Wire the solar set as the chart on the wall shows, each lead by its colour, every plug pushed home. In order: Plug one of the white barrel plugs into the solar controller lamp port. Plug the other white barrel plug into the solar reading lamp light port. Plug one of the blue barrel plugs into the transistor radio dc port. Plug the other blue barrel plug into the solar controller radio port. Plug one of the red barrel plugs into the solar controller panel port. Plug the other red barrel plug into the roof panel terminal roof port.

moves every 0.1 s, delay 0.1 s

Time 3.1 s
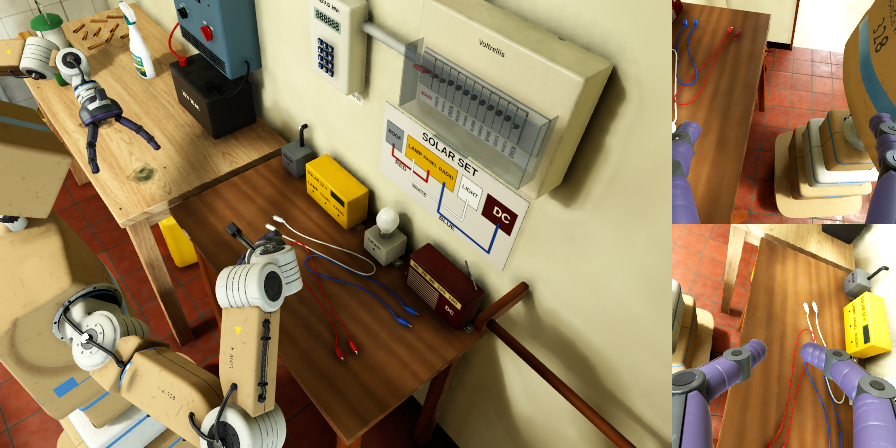C549 R462699411469565570570465563025t500478646i500521647e470684318 L379699480551559437429488431126t500575646i500426647e282659513

B501496520
B503493536
B505490550
B505487561
B505486566
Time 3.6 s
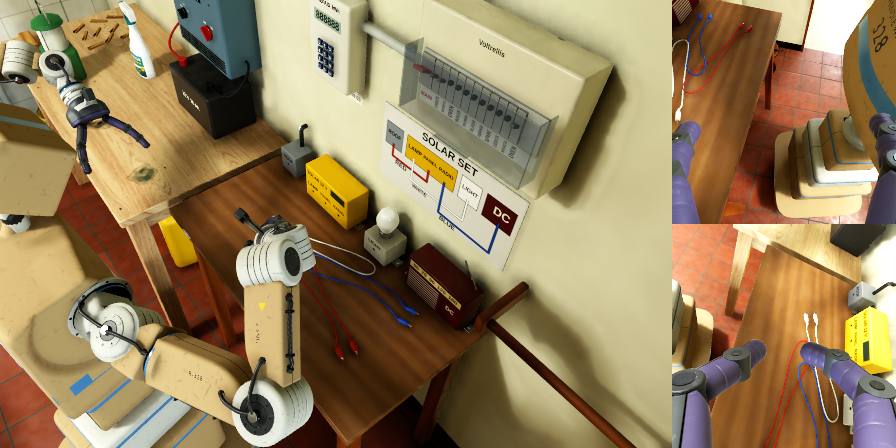C549 R463699423461565565561465571025t500478646i500521647e486684334 L373699481558559444438488422126t500575646i500426647e270659499

B506487567
B506487564
B505488557
B503491543
B502495527
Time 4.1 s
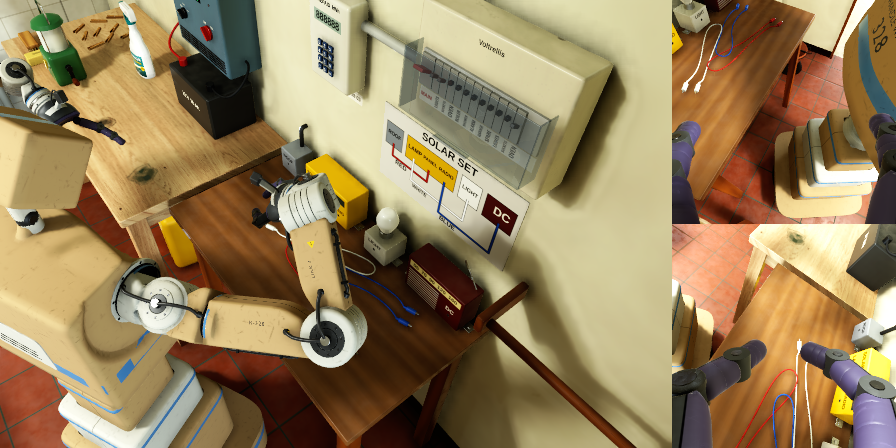C549 R462699445447565555543465583025t500478646i500521647e504684362 L361699481570559459458488410126t500575646i500426647e258659476

hold
hold
hold
hold
R499500500
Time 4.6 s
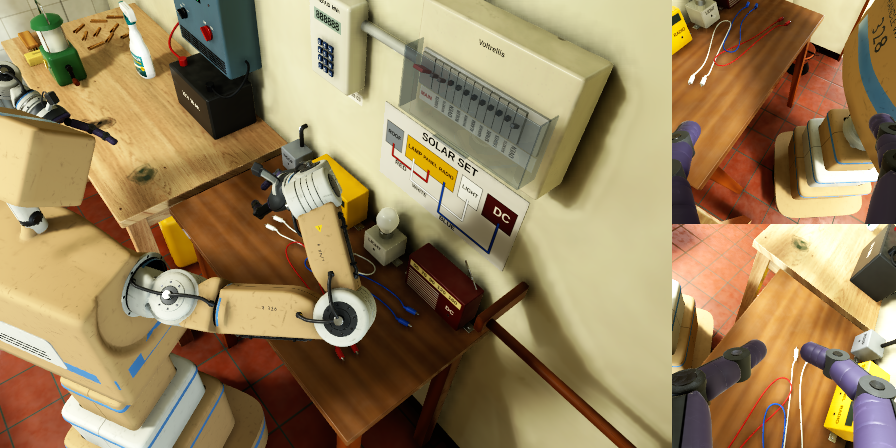C549 R461699448445565553540465585025t500478646i500521647e505684365 L359699480571559461461488409126t500575646i500426647e257659474

R499506505499501501500
R499513512499502502500
R499524522498502504500
R498533529497503505500
R498537533497504505500
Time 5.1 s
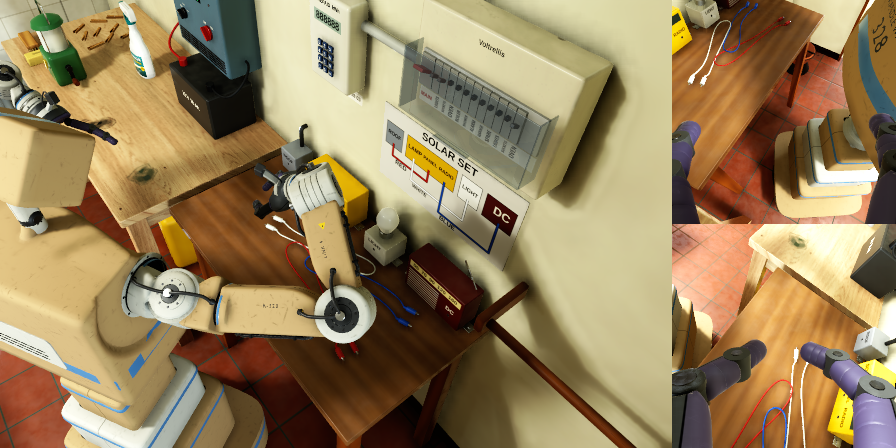C549 R461707456444564552544470585025t500478646i500521647e506686369 L359699480571559461461488409126t500575646i500426647e257659474

R499537533497505505500
R499537532497505506500
R498538532497505506500
R498538533498504505500
R499539534498504505500
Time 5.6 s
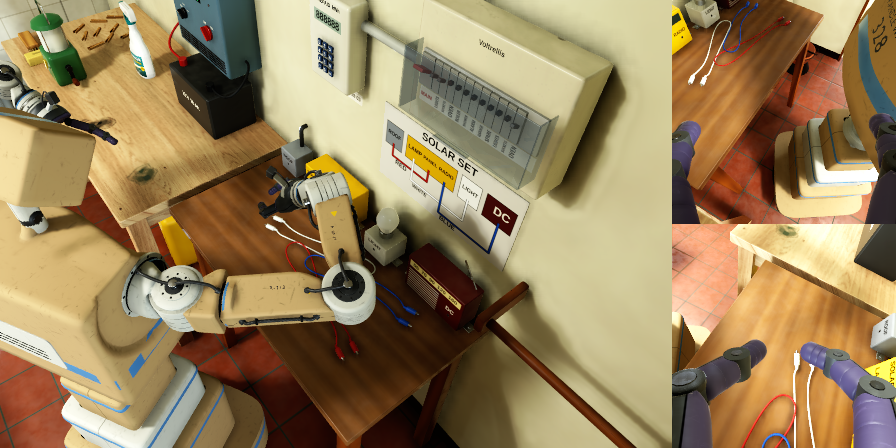C549 R461728474441561552553480583026t500478646i500521647e507691383 L359699480571559461461488409126t500575646i500426647e257659474

R499538533498505506500e498512530
R498538534498505506500
R499537533498505506500
R499537533498505506500
R499538533498505506500
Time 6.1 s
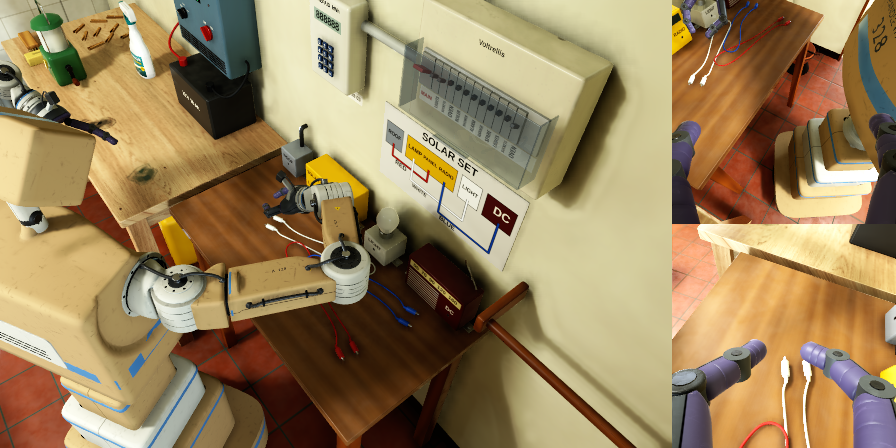C549 R460749492438557554560491579026t500478646i500521647e504700400 L359699480571559461461488409126t500575646i500426647e257659474

R498538533498505505500
R498537529498504505500
R499535524499504504500
R499528514500503502500
R499519506
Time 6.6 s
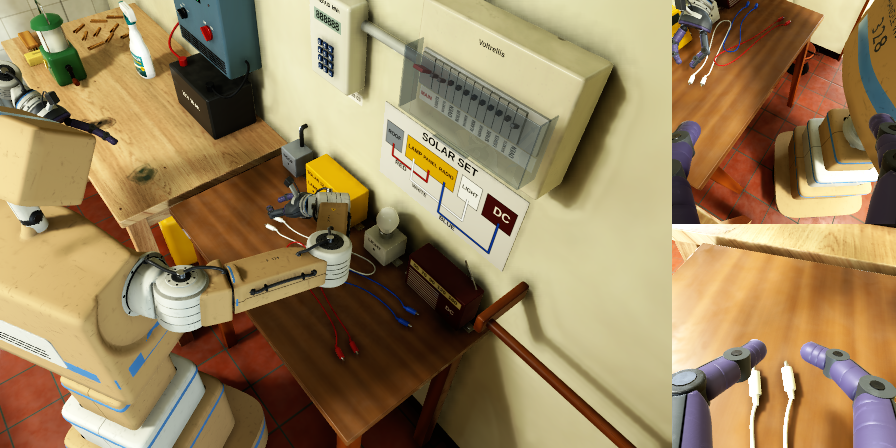C549 R460770508436553556566500575026t500478646i500521647e495712415 L359700481571559461461488409126t500575646i500426647e257659474

R500508501
hold
hold
hold
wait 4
R502502497503500504500i500501500
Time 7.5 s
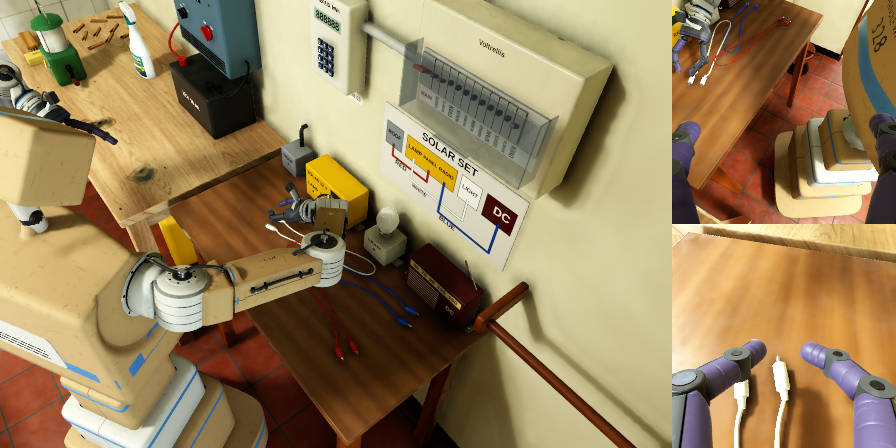C549 R460773509437553556567500575026t500478646i500521647e494713415 L359699480571559461461488409126t500575646i500426647e257659474

R503506496506500507500
R504511495509501510500
R504513494510501511500
R504517495509501510500
R502517497508500508500
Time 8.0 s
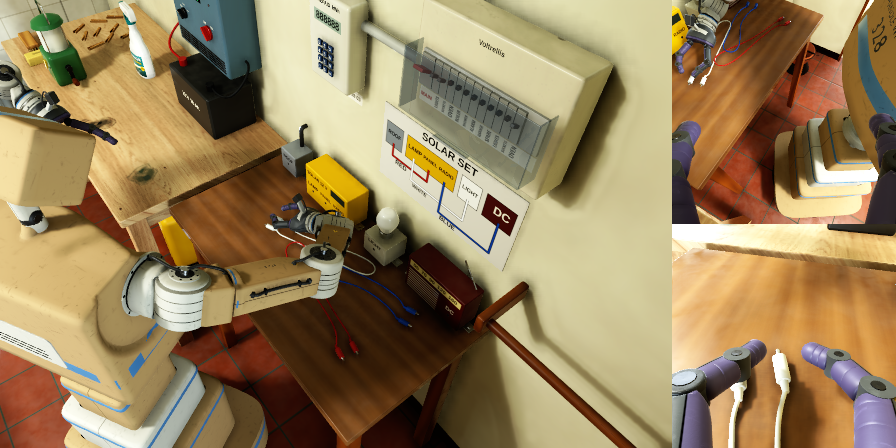C549 R462778507431535563567500574026t500478646i500521647e490725413 L359699480571559461461488409126t500575646i500426647e257659474

R500513498505500505500
R498507498
hold
hold
hold
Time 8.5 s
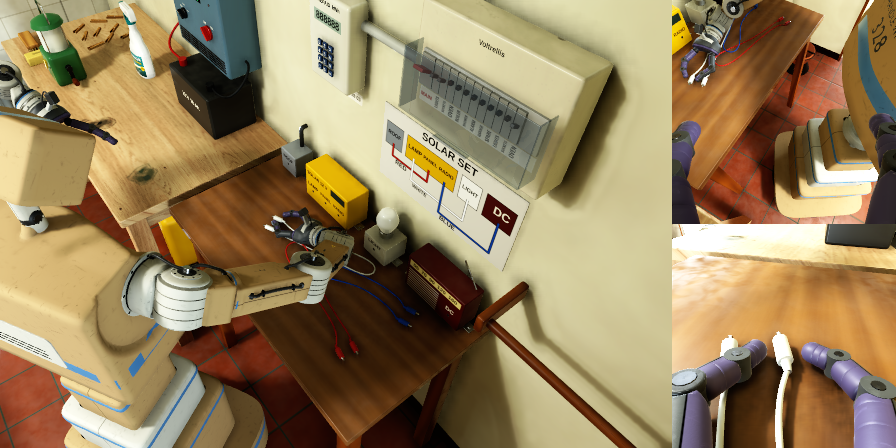C549 R462783507428527564567500574026t500479646i500521647e486729416 L359699480571559461461488409126t500575646i500426647e257659474

R500500499t500504500i500495500
hold
Rt500504500i500495500
Rt500504500i500495500
Rt500504500i500495500
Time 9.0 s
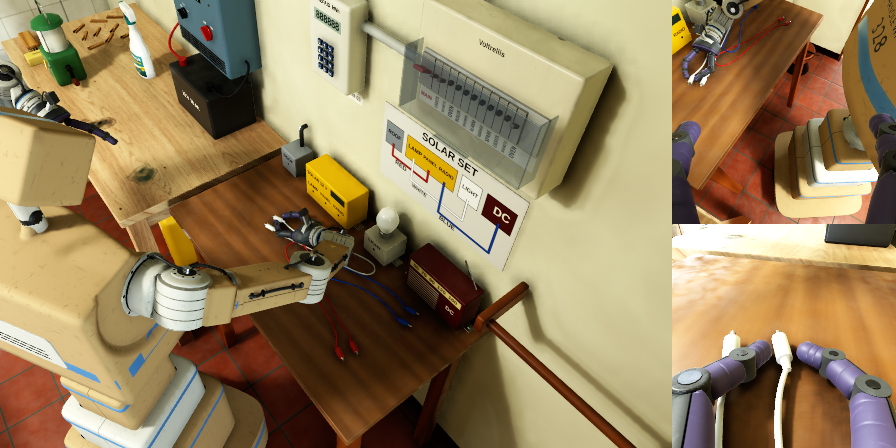C549 R462784507429527564567500574015t500484646i500516647e486729416 L359700480571559461461488409126t500575646i500426647e257659474

Rt500504500i500495500
Rt500504501i500495500
Rt500505498i500491496
Rt500516491i500474486
Rt500527483i500461473
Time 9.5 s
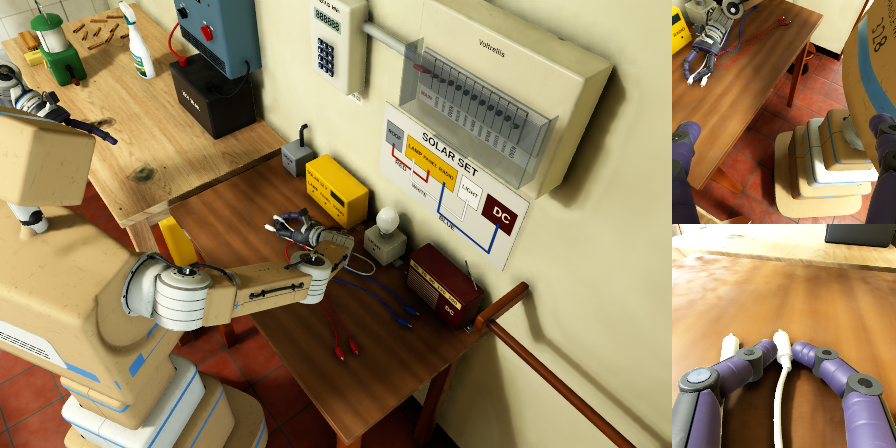C549 R462784507429527564567500574008t500487646i500512647e486729416 L359699480571559461461488409126t500575646i500426647e257659474

Rt500530480i500458468
Rt500530481i500458469
hold
hold
R500495498
R500488498e509492495
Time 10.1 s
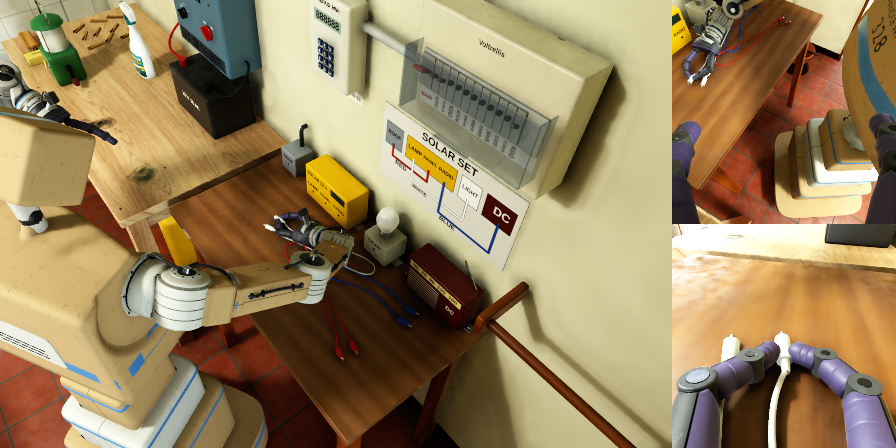C549 R462784507429527564567500574004t500489644i500511645e486729415 L359699480571559461461488409126t500575646i500426647e257659474

R500479499500502500500e516486490
R499471499500504501500t500530481i500456467e519482485
R499471500501510500500e519486479
R499481502501519500500
R499490504500526500500t500532479i500455465
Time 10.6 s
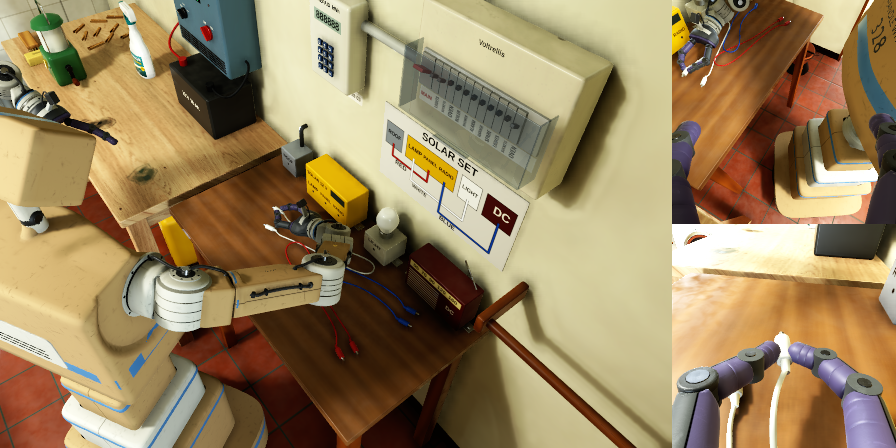C549 R462772508437527572575500566004t500489644i500510645e496722404 L359699481571559461460488409126t500575646i500426647e257658474

R499496505500530500500
R499497505501532500500
R500498505501532500500e492518496
R499498506501532500500e486521507
R499498507500533500500
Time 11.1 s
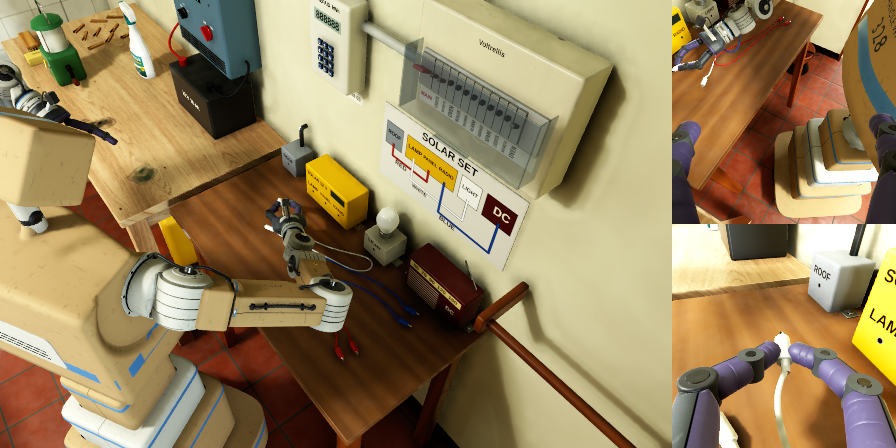C549 R463771512485527595599500516004t500490644i500510645e494730398 L359699480571559461461488409126t500575646i500426647e257659474

R499499507500532500500
R498499507500533500500
R499500507500533499500e447529542
R498500508500533499500e436521551
R498499509500533499500e428511552
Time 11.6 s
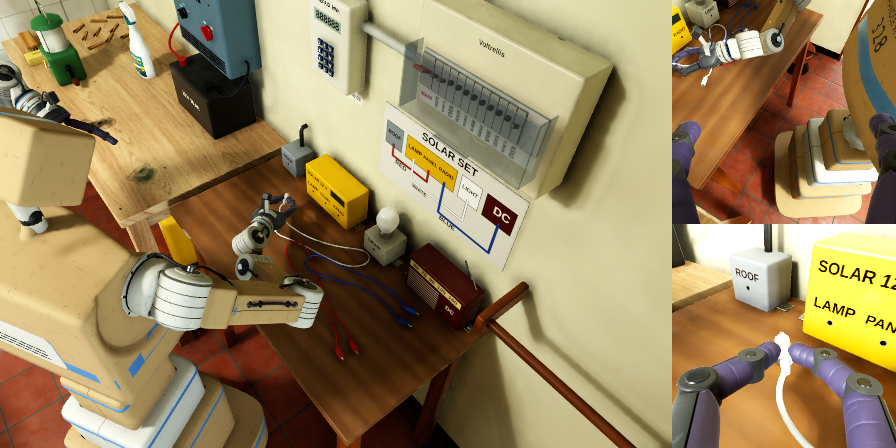C549 R465771515540528587591501458004t500490644i500510645e472744415 L359700480571559461461488409126t500575646i500426647e257659474

R498498509500534500500e418501551
R499498509500531499500
R504502510500524499500
R508507508500516499500
R509510506
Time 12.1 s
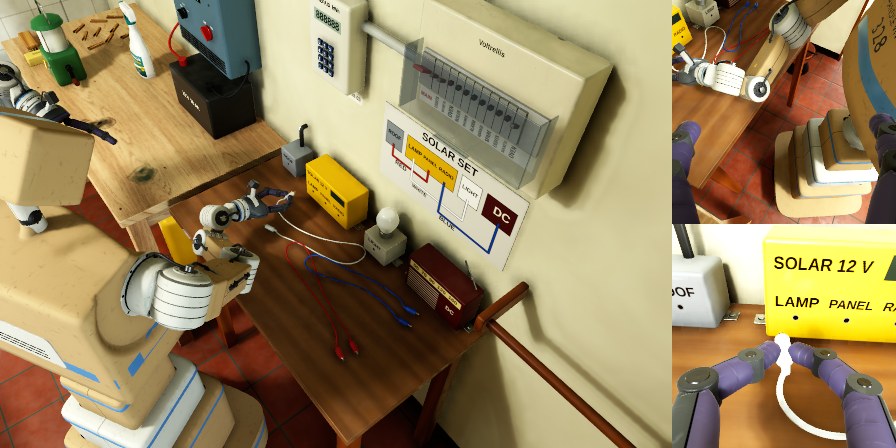C549 R467773521579528555557501418004t500490644i500510645e437742433 L359700481571559461461488409126t500575646i500426647e257659474

R507508504
R504504502
R501500500
hold
hold
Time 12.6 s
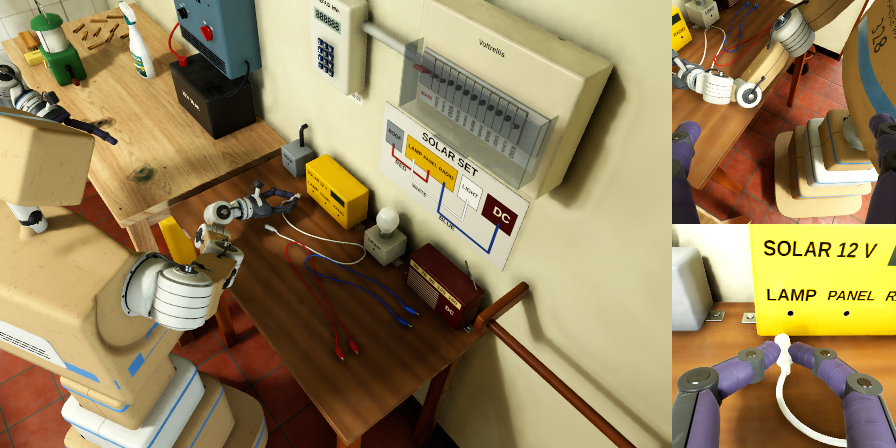C549 R469776522580527554556500417004t500490644i500510645e434742434 L359700481571559461461488409126t500575646i500426647e257659474

hold
hold
R501497498
hold
hold
R501498498
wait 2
R507499499500501500500
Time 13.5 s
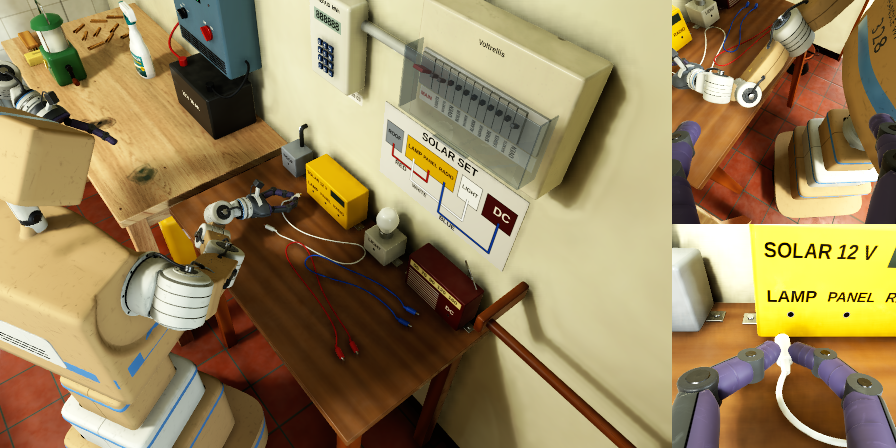C549 R469776522580527554556500417004t500490644i500510645e435742434 L359700481571559461461488409126t500575646i500426647e257659474

R514500501500503500500
R517501503500503500500
R516500504
R513499504500501501500
R510498504
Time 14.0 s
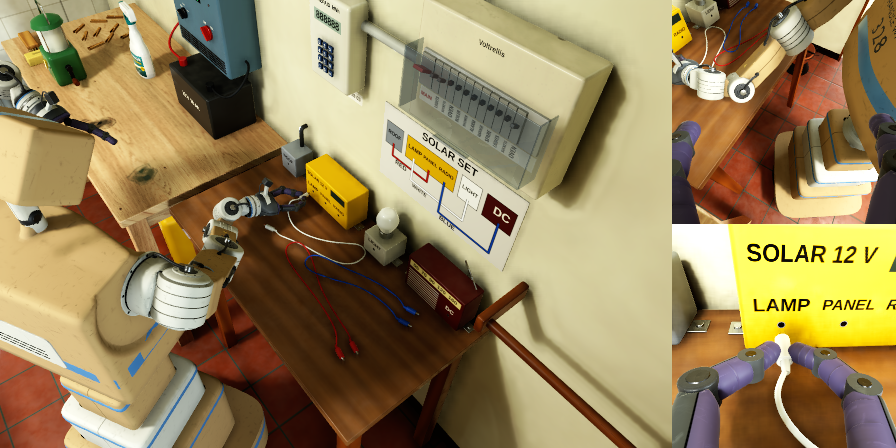C549 R477777525582527551553500415004t500490644i500510645e434739436 L359700481571559461461488409126t500575646i500426647e257659474

R507498503500500500500
R507498503
R508498503
R509497504
R510497504
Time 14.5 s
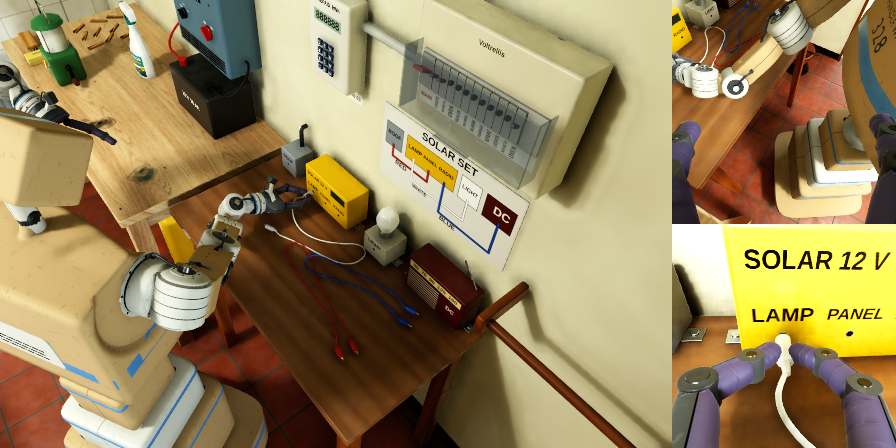C549 R479777527582528551553500415004t500490644i500511645e432736438 L359699480571559461461488409126t500575646i500426647e257658474

R512497505e506495503
R512497504
R509498502
Rt500524483
hold
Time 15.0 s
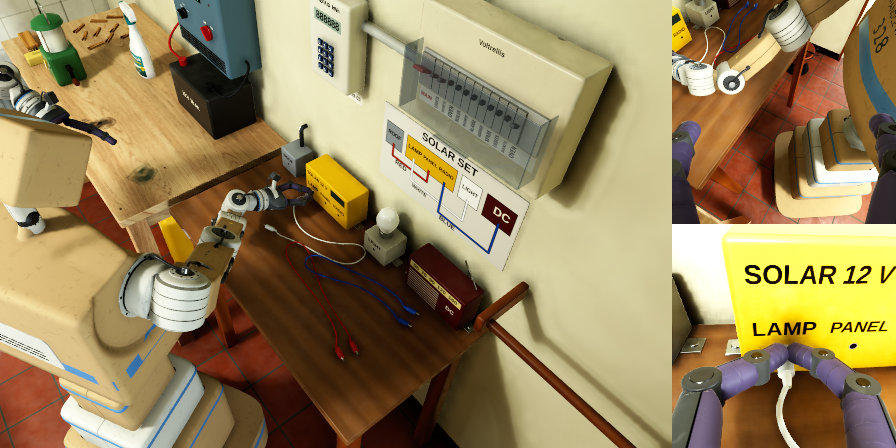C549 R481775528582527550552500415000t500495641i500509645e434735439 L359700480571559461461488409126t500575646i500426647e257658474

hold
R504501499t500519489i500464474
R502499499t500503499i500484492
R502498498t500488504i500506501
R501499498t500484505i500511502
R500499498t500483505i500514503
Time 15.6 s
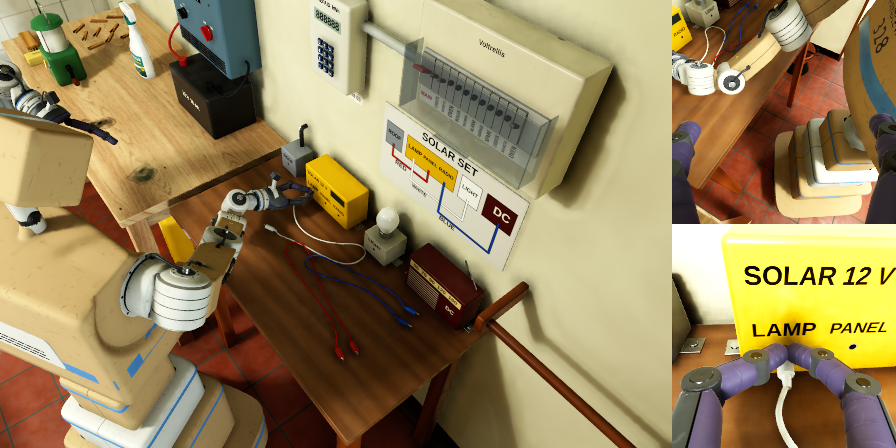C549 R481775528582528550552500415003t500490643i500509644e435736439 L359700481571559461461488409126t500575646i500426647e257658474

Ri500511502
R497499494t500491502i500503500
R493502491t500493502
R493502491t500499500i500498500
Rt500503499
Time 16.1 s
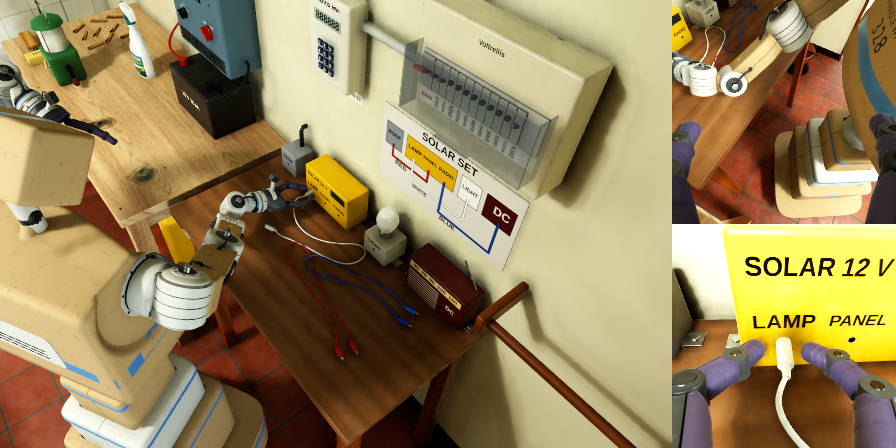C549 R479777527582528551553500415028t500476647i500521646e434738437 L359700481571559461461488409126t500575646i500426647e257659474

Rt500504499
hold
Rt500504500i500496500
Rt500505500i500495500
Rt500505500i500494500
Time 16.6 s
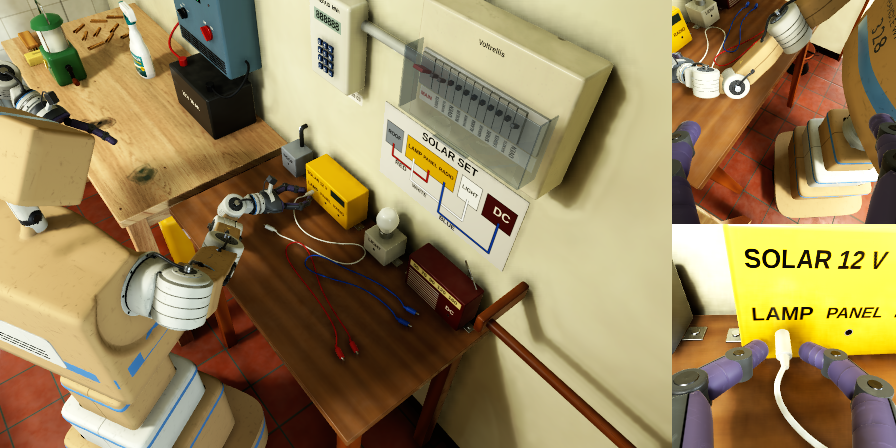C549 R478777526582528551553500415020t500481646i500518647e434738437 L359700481571559461461488409126t500575646i500426647e257659474

Rt500505500i500494500
Rt500505500i500494500
Rt500505500i500494500
Rt500503499i500495498
Rt500514493i500477488
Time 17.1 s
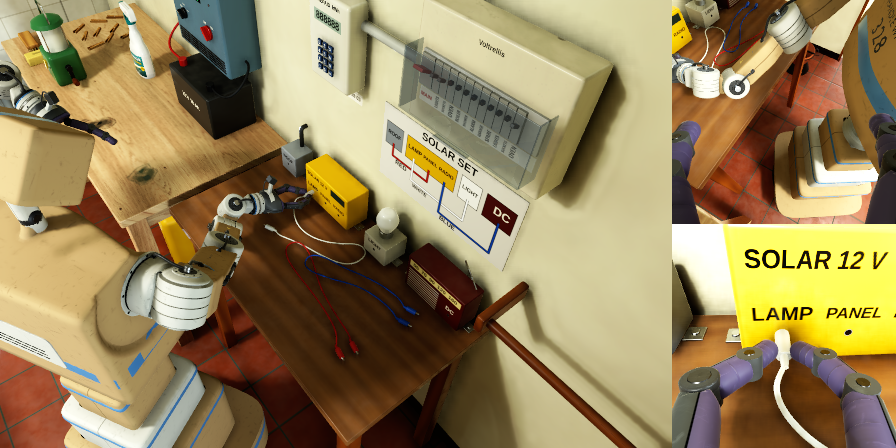C549 R478777526582527551553500415008t500487647i500512648e434738437 L359700481571559461461488409126t500575646i500426647e257659474

Rt500525485i500462475
Rt500531479i500455465
Rt500533477i500453461
R500499498t500531479i500455462
R501502499i500457463
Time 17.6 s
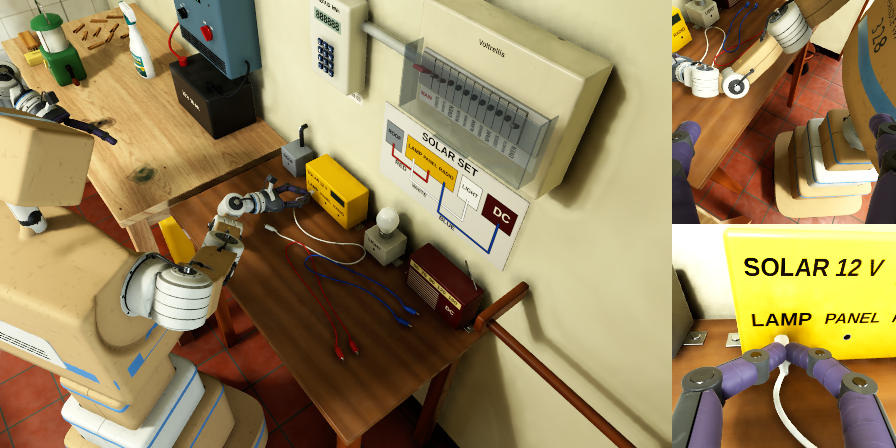C549 R479775526582527551553500415000t500494643i500507645e434737437 L359699480571559461461488409126t500575646i500426647e257659474

R502502500
R504502501
R505502502
R506502503
R507502504
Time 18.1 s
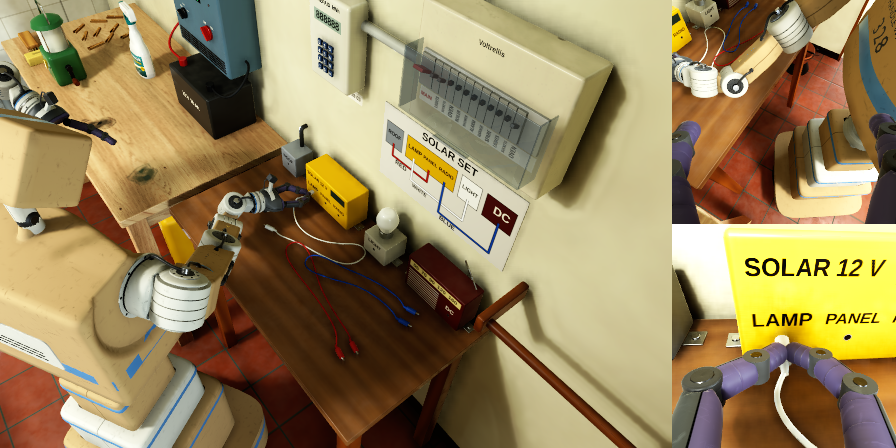C549 R479775527582527550552500415000t500495642i500508645e433736438 L359699480571559461460488409126t500575646i500426647e257658474

R508502504
R507504503t500523485
R504504500t500519487i500457464
Rt500488508i500503502
Rt500490508
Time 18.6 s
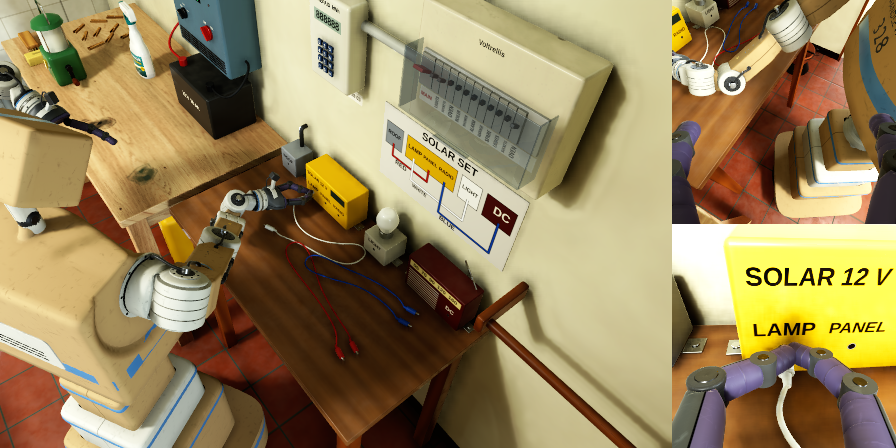C549 R480775528582527551552500415000t500501639i500508646e433735439 L359700480571559461461488409126t500575646i500426647e257658474

Rt500483508i500506501
R502503498t500471507i500511499
R503497498t500473503i500511499
R500493498t500483501
Rt500489501
